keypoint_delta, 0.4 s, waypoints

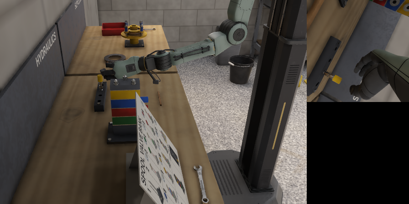R -195 567 1263, -67 25 70, -72 3 -69, 38, tips 20 27 149, 31 85 150, 8 85 149, -14 49 80. Base. Camera 733, 0 50 87, 100 -1 0

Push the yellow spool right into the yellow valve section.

R456514556481486493483484479t500500500i500500500m500500500r500500500 B500500500
